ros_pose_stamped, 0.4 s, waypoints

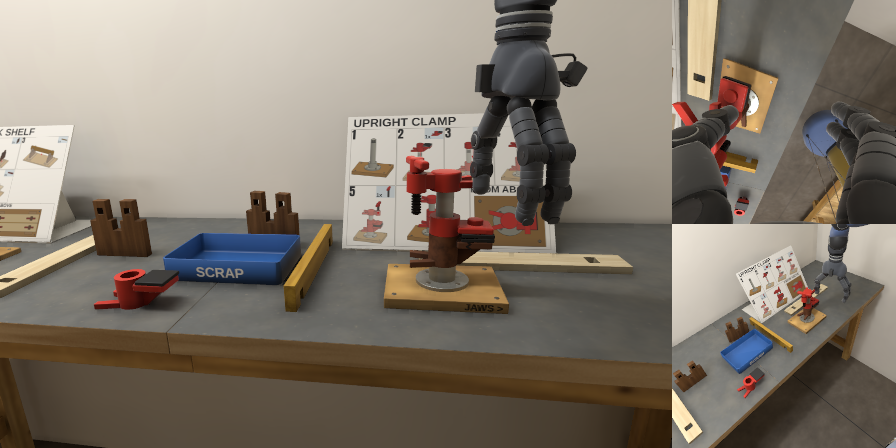R 813 -250 187, -1 2 -100, -83 -56 0, 123, tips 0 -73 177, 15 72 178, -15 72 178. Base. Camera 240 -303 311, 85 45 -29, 46 -89 -3
pose: {position: {x: 0.8126, y: -0.2499, z: 0.1874}, orientation: {x: -0.883, y: 0.470, z: 0.006, w: 0.006}}
gripper: {position: 0.1226}
thumb: {thumb_x: 0.0000, thumb_y: -0.0728, thumb_z: 0.1768}
index: {index_x: 0.0152, index_y: 0.0723, index_z: 0.1783}
middle: {middle_x: -0.0152, middle_y: 0.0723, middle_z: 0.1784}
base: {forward: 0.0000, left: 0.0000, turn_left: 0.000}

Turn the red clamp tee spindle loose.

pose: {position: {x: 0.8645, y: -0.1810, z: 0.1873}, orientation: {x: -0.817, y: 0.577, z: 0.003, w: 0.002}}
gripper: {position: 0.1237}
thumb: {thumb_x: 0.0000, thumb_y: -0.0740, thumb_z: 0.1767}
index: {index_x: 0.0152, index_y: 0.0726, index_z: 0.1782}
middle: {middle_x: -0.0152, middle_y: 0.0718, middle_z: 0.1783}
base: {forward: -0.0001, left: -0.0001, turn_left: -0.001}
